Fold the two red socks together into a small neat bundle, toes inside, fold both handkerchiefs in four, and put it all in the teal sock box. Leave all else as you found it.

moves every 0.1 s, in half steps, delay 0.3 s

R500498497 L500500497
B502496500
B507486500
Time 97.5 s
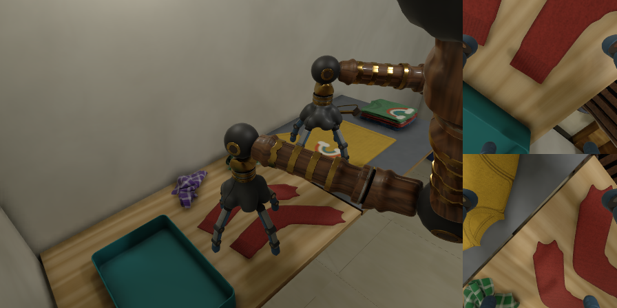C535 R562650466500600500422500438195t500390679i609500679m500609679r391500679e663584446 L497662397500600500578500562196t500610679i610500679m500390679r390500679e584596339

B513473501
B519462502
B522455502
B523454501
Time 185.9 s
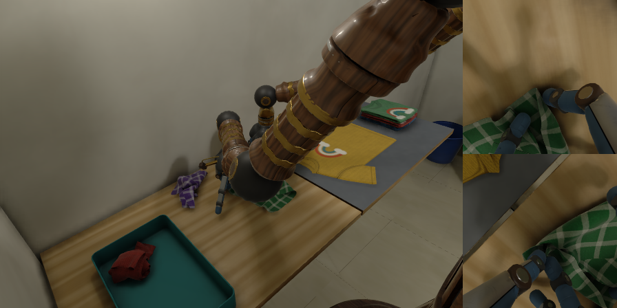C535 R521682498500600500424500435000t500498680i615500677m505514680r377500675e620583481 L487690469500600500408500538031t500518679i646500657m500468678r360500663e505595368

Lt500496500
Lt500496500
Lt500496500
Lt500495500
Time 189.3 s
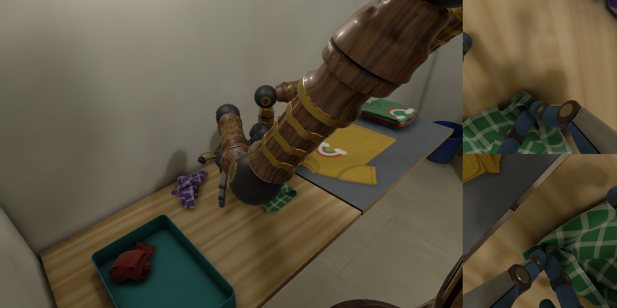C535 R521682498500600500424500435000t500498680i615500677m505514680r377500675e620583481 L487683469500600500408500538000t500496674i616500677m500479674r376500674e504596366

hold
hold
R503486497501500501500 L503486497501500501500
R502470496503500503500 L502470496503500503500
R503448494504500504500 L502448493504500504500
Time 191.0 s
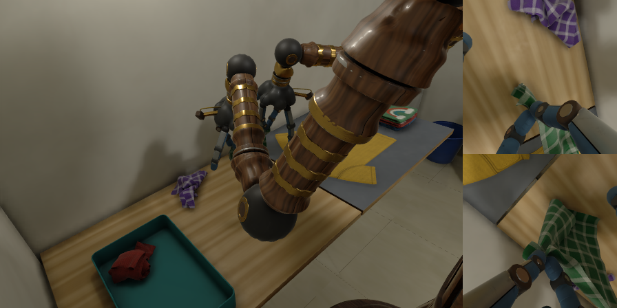C535 R523633493479595525422499437000t500498680i615500677m505514680r377500675e639582487 L487633464480595525412471538000t500496674i616500677m500479674r371500671e508602349

R500496497501500501500
hold
hold
hold
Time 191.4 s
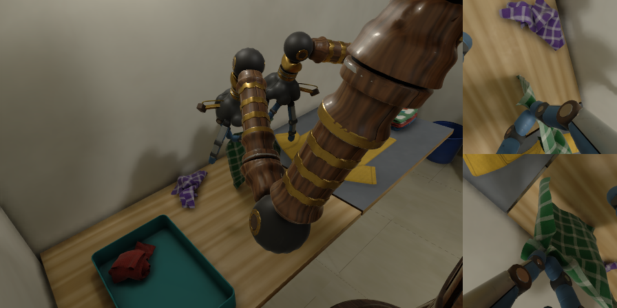C535 R523627492474591531421499438000t500498680i615500677m505514680r377500675e642582487 L487627462474591532414464536000t500496674i616500677m500479674r371500671e513604345

hold
hold
hold
R501500499
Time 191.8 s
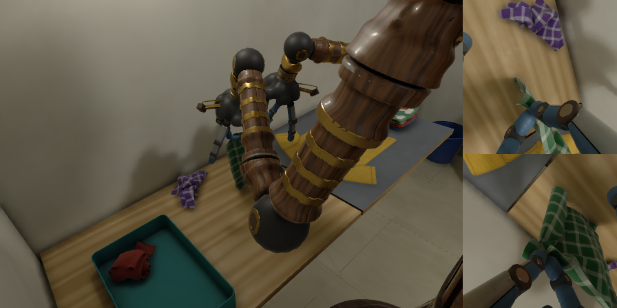C535 R523627492474591531422499438000t500498680i615500677m505514680r377500675e642582487 L487627462474591531414464536000t500496674i616500677m500479674r371500671e513604345

hold
hold
hold
hold
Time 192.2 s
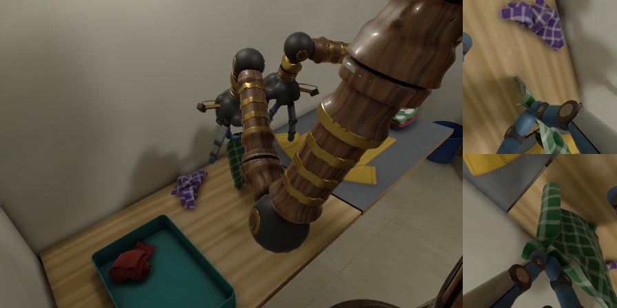C535 R523627492474591531422499438000t500498680i615500677m505514680r377500675e642582487 L487627462474591531414464536000t500496674i616500677m500479674r371500671e513604345

hold
hold
hold
hold
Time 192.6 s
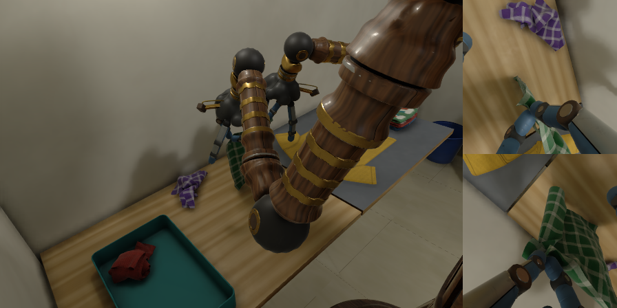C535 R523627492474591531422499438000t500498680i615500677m505514680r377500675e642582487 L487627462474591531414464536000t500496674i616500677m500479674r371500671e513604345

hold
hold
hold
hold
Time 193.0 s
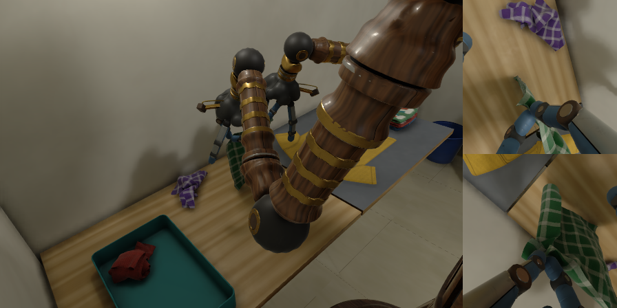C535 R523627492474591531422499438000t500498680i615500677m505514680r377500675e642582487 L487627462474591531414464536000t500496674i616500677m500479674r371500671e513604345

hold
hold
hold
hold
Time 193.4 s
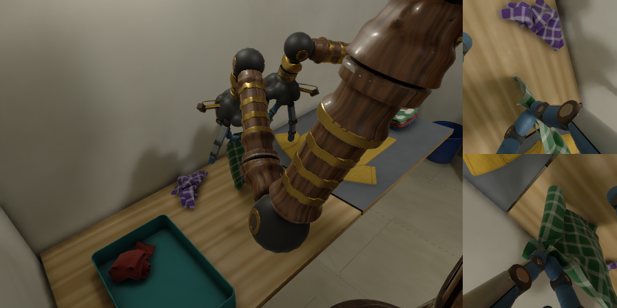C535 R523627492474591531422499438000t500498680i615500677m505514680r377500675e642582487 L487627462474591531414464536000t500496674i616500677m500479674r371500671e513604345

hold
hold
hold
L501498499e508504506
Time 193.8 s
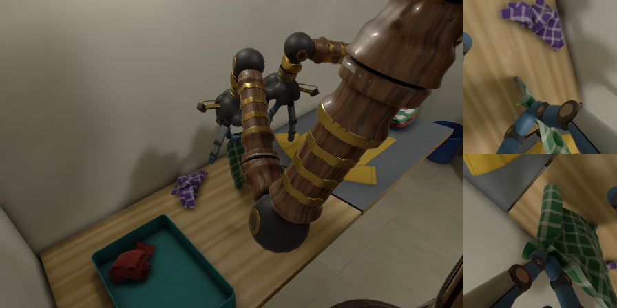C535 R523627492474591531422499438000t500498680i615500677m505514680r377500675e642582487 L487627462474591531414464536000t500496674i616500677m500479674r371500671e513604345

Le525510512
Le535512513
Le534510512
Le531508512
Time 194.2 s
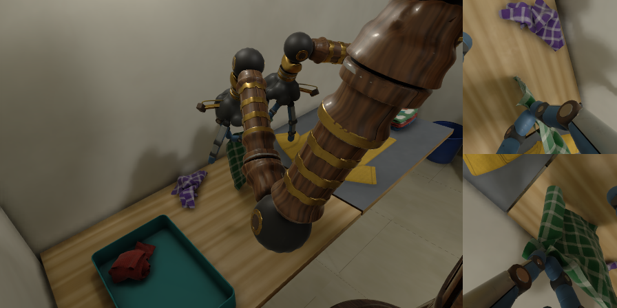C535 R523627492474591531422499438000t500498680i615500677m505514680r377500675e642582487 L486627462475591531414464536000t500496674i616500677m500479674r371500671e514605345

Le528506512
Le525506512
Le522506512
Le520504509
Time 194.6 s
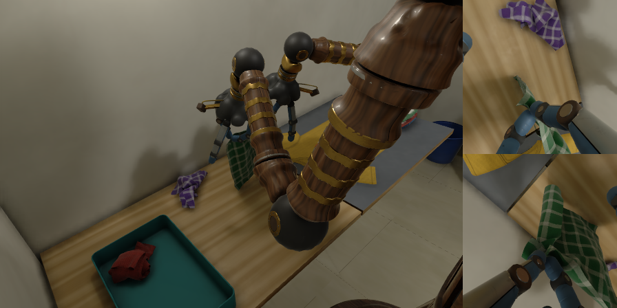C535 R523627492474591531422499438000t500498680i615500677m505514680r377500675e642582487 L487627462475592531414464536000t500496674i616500677m500479674r371500671e522607347

Le518502510
Le517502509
Le514502509
Le514502509
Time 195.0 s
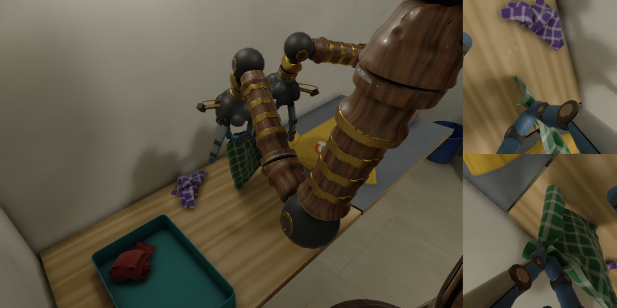C535 R523627492474591531422499438000t500498680i615500677m505514680r377500675e642582487 L487627462475592531414464536000t500496674i616500677m500479674r371500671e528609349

hold
Le511500509
R503498497 L502498496
R507496496501496499500 L514498492503496497500
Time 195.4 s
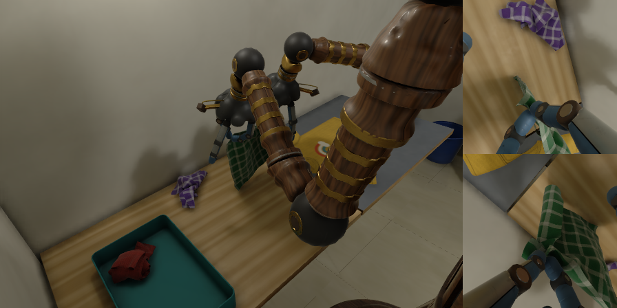C535 R523627492474591531422499438000t500498680i615500677m505514680r377500675e642582487 L487627462475592531414464536000t500496674i616500677m500479674r371500671e532609351

R513496496503490500500 L526494484506490494500
R523492495504480499500 L546490473510482487500
R531488495504472499500 L563488465513474482500
R537486495506468500500 L573488460515470478500
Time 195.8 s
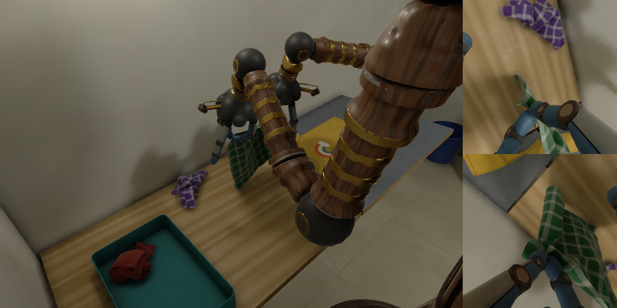C535 R524627492474591531423500436000t500498680i615500677m505514680r377500675e643582487 L488627461475591532413465534000t500496674i616500677m500479674r371500671e536610351

R538488494504468499500 L577490459515470478500
R538490494506468497500 L577490459515470478500m500532478
R536492491507468496500 L577492462512470478500
R533496488509470495500 L577496465509470478500
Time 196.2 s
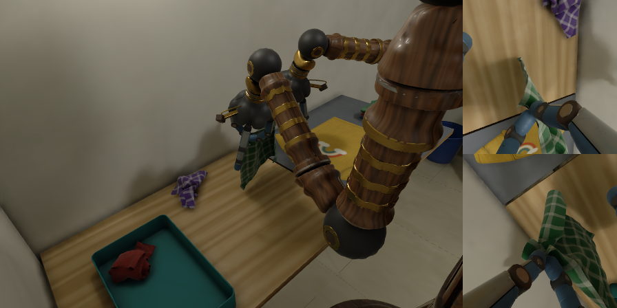C535 R530625491468590529438502422000t500498680i615500677m505514680r377500675e652579490 L502624454481591537404475513000t500496674i616500677m500479674r371500671e548612345

R530498485509470492500 L579500466506472477500
R531498484510470490500 L579500466505472479500
R530498482513470490500 L580498468503472477500
R530500482513470490500 L583500468503472477500e538492458
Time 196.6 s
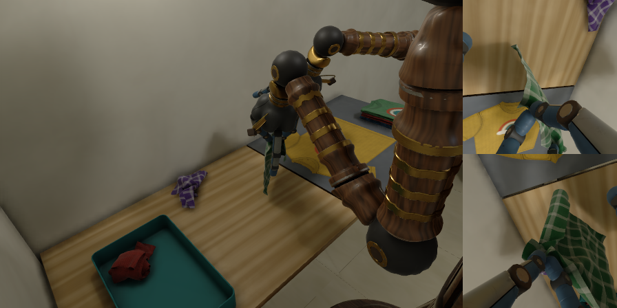C535 R538623489464590526458509410000t500498680i615500677m505514680r377500675e663573494 L520623447487590542401491488000t500496674i616500677m500479674r371500671e565612336

R529500481512470489500 L583502468503472477500e517494448
R527504479509470489500 L580506471500474477500e504496452
R526508478509470489500 L577508473499474476500e501496460
R526512478509472489500 L575512475498474477500e502496468
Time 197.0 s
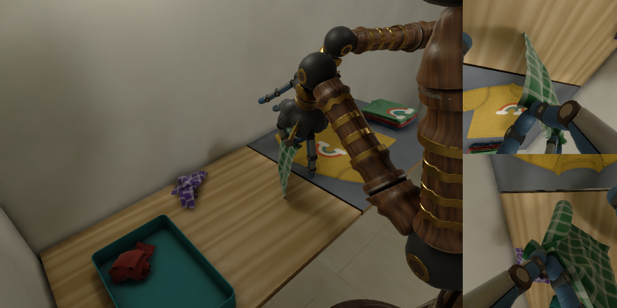C535 R545623486464590526480520404000t500498680i615500677m505514680r377500675e668566499 L538623440493590543406508467000t500496674i616500677m500479674r371500671e577610327

R520514478506474489500 L568516479495476480500e501496475
R506522480502480487500 L543524481492482486500e500496489
R489532486496486487500 L512532486489488491500
R469540488493492487500 L482540490487494495500
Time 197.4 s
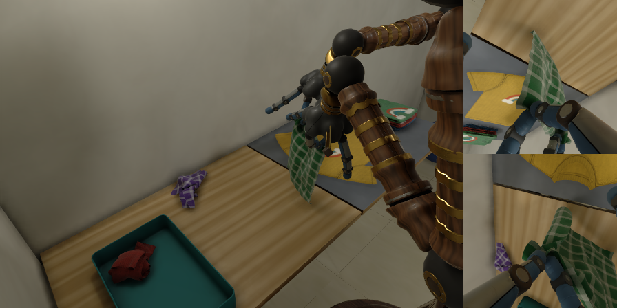C535 R551626481466591525504528404000t500498680i615500677m506514680r377500675e670558504 L555625435499591541417523449000t500496674i616500677m500479674r371500671e579609317

R456544489492498489500 L462544489487498501500
R448544489490500490500 L448546489484500504500
R441542487490500490500 L444544488484500504500
R437544486489500488500 L438544487484500504500
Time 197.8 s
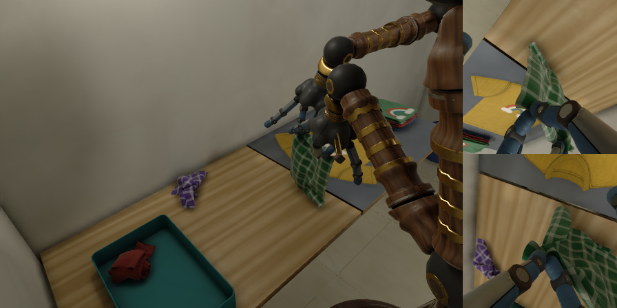C535 R547634478473594519515524404000t500498680i615500677m506514680r377500675e663557506 L556633432501594533423522440000t500496674i616500677m500479674r371500671e579608316

R434544486490500490500 L434544486484498504500
R434546486492500489500 L434546486486498503500
R435548485492500489500 L437548486486500503500
R438550485493500490500 L439552486486500500500
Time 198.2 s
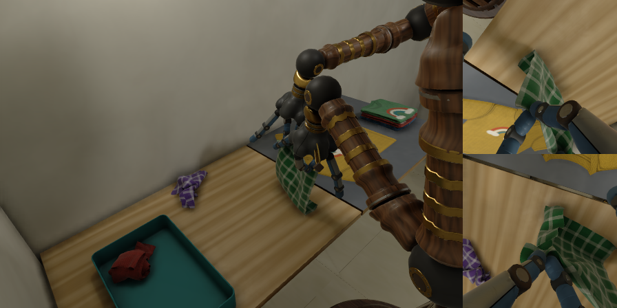C535 R534644476481598511516515402000t500498680i615500677m506514680r377500675e646561505 L543644430498598522422513438000t500496674i616500677m500479674r371500671e575610320

R441554487493500490500 L439554489487500498500
R442554489493500490500 L442556489487500498500
R442554489496500490500 L444554490487500498500
R444554488497500491500 L445554489489500500500
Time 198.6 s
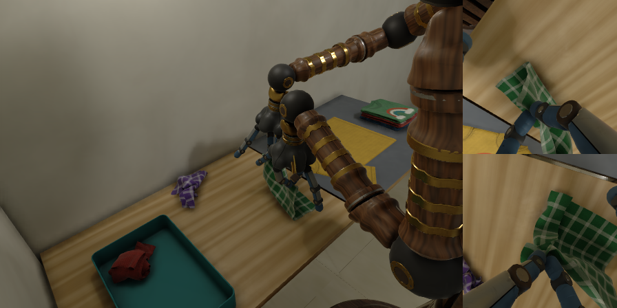C535 R521655473490599505517507402000t500498680i615500677m506514680r377500675e627564500 L529655427498599511423506437000t500496674i616500677m500479674r371500671e570611325

R444550488496500493500 L442550489492500500500
R442544489 L444544488494500500500
R442538489500500500500 L444540488
R445536489 L445538486
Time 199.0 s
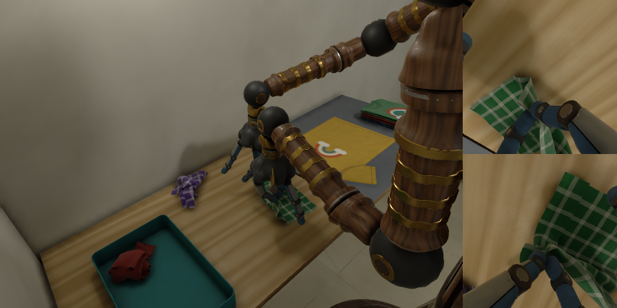C535 R508668471499600501518501402000t500498680i615500677m506514680r377500675e609566492 L517668425500600502422501437000t500496674i616500677m500479674r371500671e564612330

R447534488 L445534489
R448530489 L448530489
R451526489 L451528489
R455522491 L455522491
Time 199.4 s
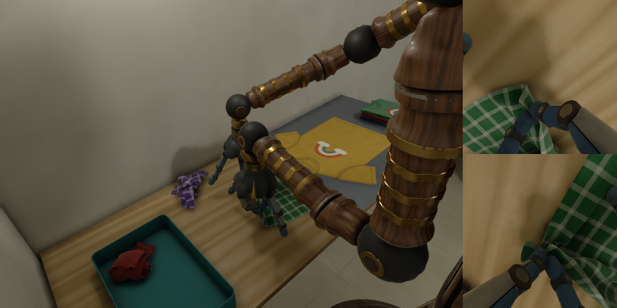C535 R495677469501600500518499402000t500498680i615500677m506514680r377500675e593567481 L504677422500600500422500437000t500496674i616500677m500479674r371500671e560613333

R462518492 L462518492
R473512495 L475512494
R485506495 L486506497
L496502498
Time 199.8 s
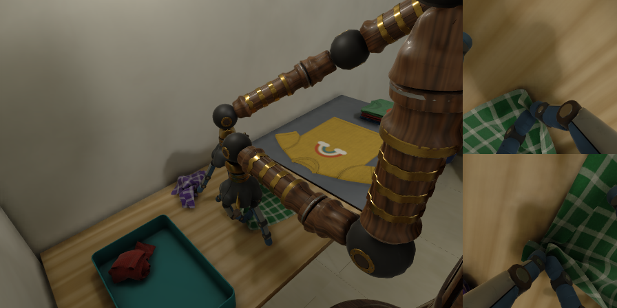C535 R485683467501600500518500402000t500498680i615500677m506514680r377500675e580567469 L493683420500600500423500437000t500496674i616500677m500479674r371500671e556613336

hold
hold
R503498500
hold
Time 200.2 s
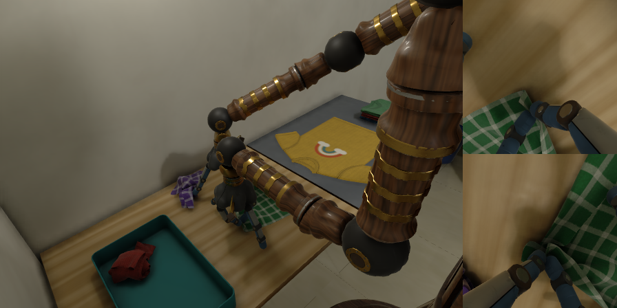C535 R481685466500600500518500402000t500498680i615500677m506514680r377500675e574566463 L490685420500600501423500437000t500496674i616500677m500479674r371500671e555613337

hold
hold
R500498497 L501498499499494499500
R494498494500502503500 L500498497499488499500
